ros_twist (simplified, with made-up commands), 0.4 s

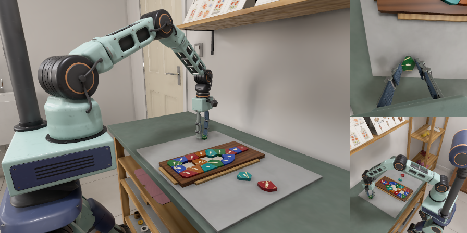R 607 230 37, 0 0 -100, -95 -31 0, 46. Base. Camera -7 -606 419, 46 84 -27, 87 -49 -3

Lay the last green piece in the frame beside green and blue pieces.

twist: {linear: {x: -0.001, y: -0.001, z: 0.030}, angular: {x: 0.00, y: 0.00, z: 0.01}}
gripper: {position: 0.040}
cmd_vel: {linear: {x: 0.000, y: 0.000}, angular: {z: 0.000}}
